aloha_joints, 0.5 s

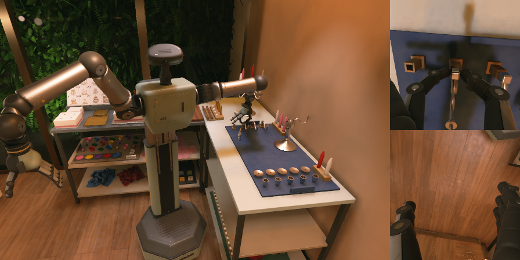R joints 149 17 122 83 40 61 68, 439 -630 361, 0 0 -100, 0 100 0, 126, tips 0 -75 145, 23 74 147, 0 74 147, -23 74 147. L joints 117 66 90 94 56 10 -3, -96 710 71, -15 2 -99, 33 94 -3, 14, tips 0 17 145, 23 -102 129, 0 -15 147, -23 -102 129. Torso joints 777. Base. Camera 1221 -414 914, -78 40 -48, 45 89 1
[2.035, 1.154, 1.575, 1.643, 0.976, 0.179, -0.055, 0.11, 0.000, 0.017, 0.145, 0.023, -0.102, 0.129, 0.000, -0.015, 0.147, -0.023, -0.102, 0.129, 2.593, 0.297, 2.122, 1.441, 0.696, 1.060, 1.185, 1.00, 0.000, -0.075, 0.145, 0.023, 0.074, 0.147, 0.000, 0.074, 0.147, -0.023, 0.074, 0.147, 0.777, 0.000, 0.000, 0.000]

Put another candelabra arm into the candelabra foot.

[2.036, 1.148, 1.562, 1.648, 0.988, 0.180, -0.055, 0.00, 0.000, -0.010, 0.131, 0.023, -0.096, 0.135, 0.000, 0.025, 0.122, -0.023, -0.096, 0.135, 2.592, 0.298, 2.123, 1.440, 0.696, 1.060, 1.185, 1.00, 0.000, -0.075, 0.145, 0.023, 0.074, 0.147, 0.000, 0.074, 0.147, -0.023, 0.074, 0.147, 0.777, 0.000, 0.000, 0.000]
